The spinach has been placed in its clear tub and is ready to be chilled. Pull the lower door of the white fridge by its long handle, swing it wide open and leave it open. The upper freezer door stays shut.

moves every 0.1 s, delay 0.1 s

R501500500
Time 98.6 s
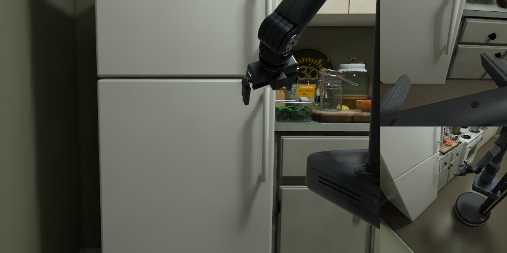C506 R555507493508556582594468513110e592403427

R502500506500501501500
R505502515501502503500
R508503527501504506500
R510504536501505507493
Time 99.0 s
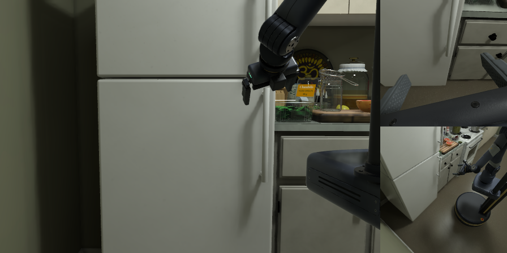C506 R556508497508556582595471510110e591403428

R511505543501505509500
R513506547501505510482
R514506549502505510500
R513506549501504510477
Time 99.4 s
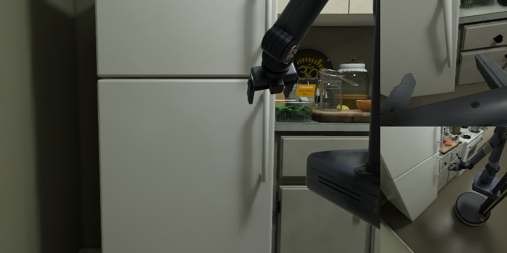C506 R561510516507556582599484503090e589405437

R512505546501502509500
R512504543501502508488
R509504535500502506500
R506503525500501505500
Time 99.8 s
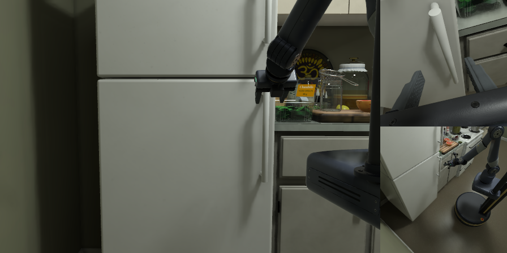C506 R566513536503556583600497498064e589408449

R504501515
R503500506
hold
hold
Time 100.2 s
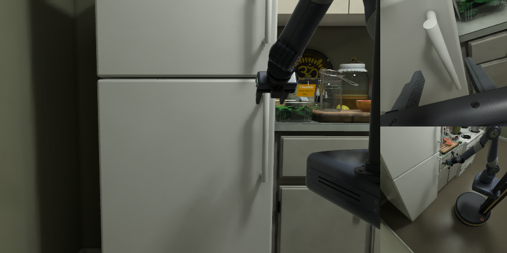C506 R568514542502556583600500498064e590410453

R500499499
hold
R501501501500500500496
R501506509
R501512517500500500496
R501517523
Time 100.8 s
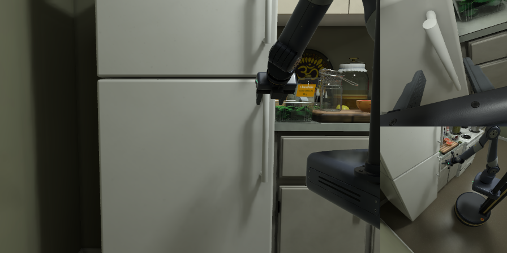C506 R568515543502556583600500498060e589411455

R500519526500500500495
R500518525
R501516522501499501460
R501513519501499501460
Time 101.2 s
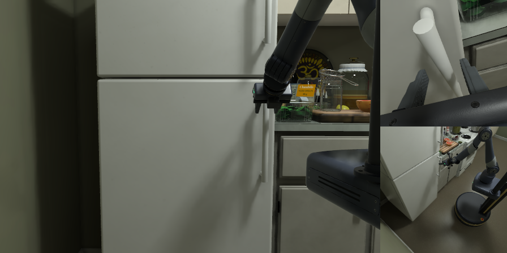C506 R568523554502556583600500498051e586418466

R501510516500500500460
R500505508500500500467
R501501501
hold
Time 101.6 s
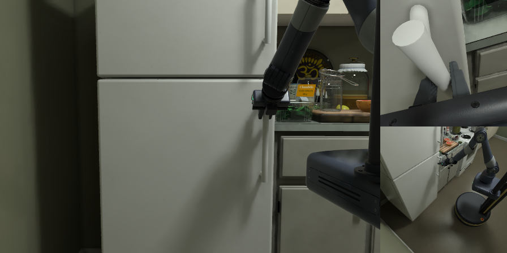C506 R568527561501556583600500498021e585422473

hold
R499500498500500500495
R498500492
R497500484
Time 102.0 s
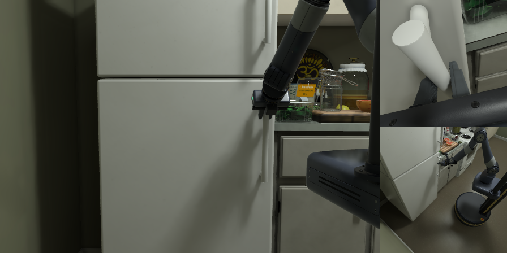C506 R568527561502556583600500498021e585422473

R496500476
R494500466499500501500
R492500454
R488500448499500501500
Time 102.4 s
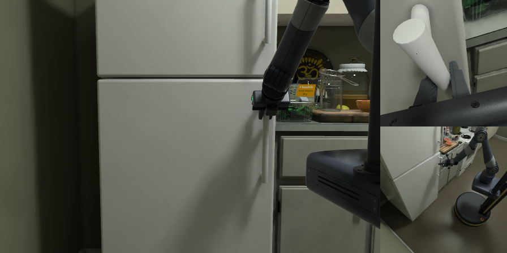C506 R568527555503555583600499497021e584421470

R486500450500500501500
R484500450500500501500
R481500447500500501500
R478500447500500501500
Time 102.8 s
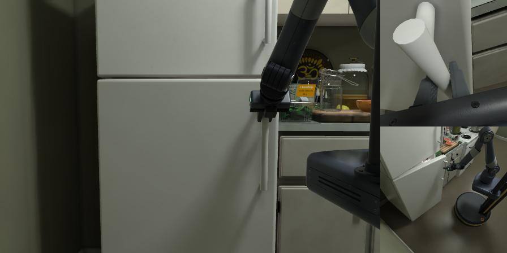C506 R562527533504556583600499496020e579416459

R476500447500500501500
R474500450
R471500450500499501500
R470500452
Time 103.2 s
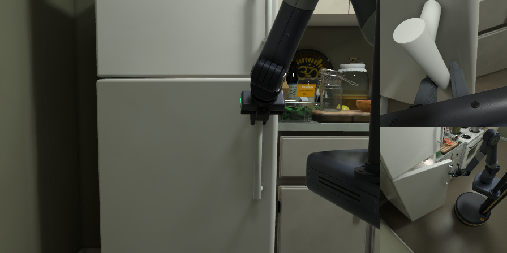C506 R552527511506556583600500493020e570415447

R467500453500499501500
R466500455
R464500456500499501500
R463500459
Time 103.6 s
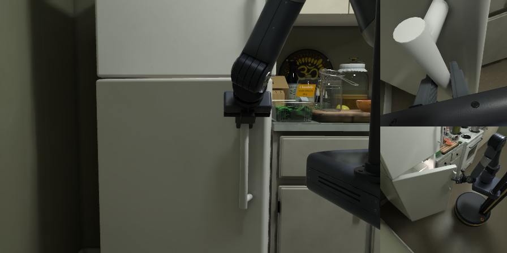C506 R538527490507556583600500492021e562416433

R461500460500500501500
R460500462
R457500463500500501500
R456500464
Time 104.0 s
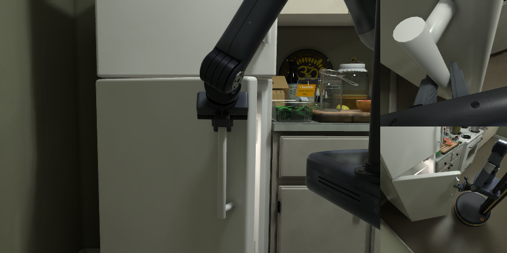C506 R522527473509556582599500490020e555419423

R454500467
R453500469500498500500
R451500471500499500500
R449500473
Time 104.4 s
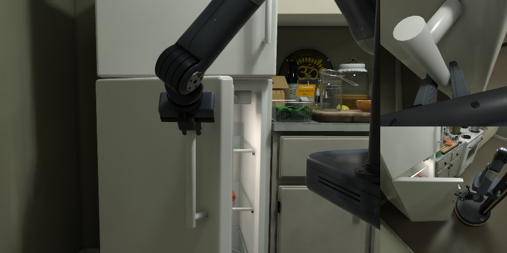C506 R503527459510556582599500488021e546427414

R450500476499499500500
R450500479
R449500481500500500500
R449500483
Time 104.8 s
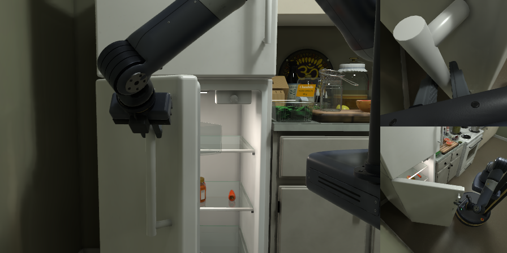C506 R480527448511556582599500487020e537439409

R453501486
R459501490
R469501493499498500500
R478501496499498500519
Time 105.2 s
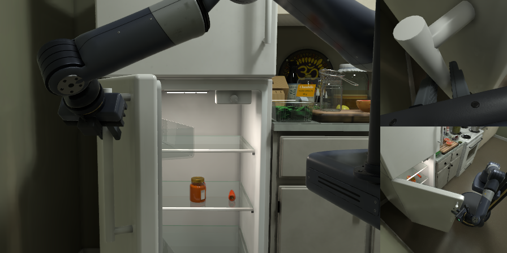C506 R460527441513555582599500485020e527456405

R489501499
hold
R500498501500499501500
hold
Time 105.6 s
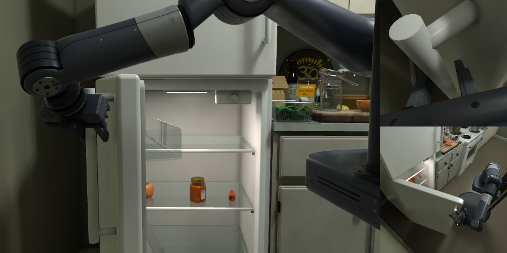C506 R454528440512556582599500486040e524462405

hold
R501498498
R500492492498496500500
R498484484497493500500
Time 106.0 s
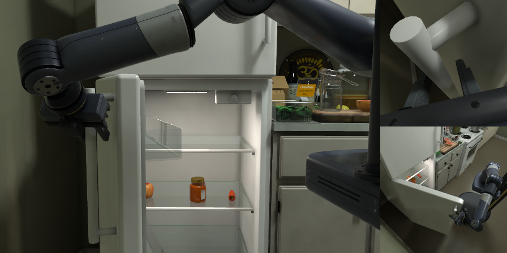C506 R454527440511556582599500486039e525462405

R499473477496490500500
R499464473495488500500
R502455475496487500500
R506450478496487500500
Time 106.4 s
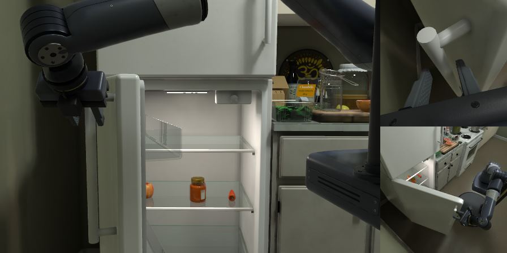C506 R453517431500561580600500500039e530451401

R514450486496487500500
R521452495497487500500
R529460509498487500500
R536470521498488499500
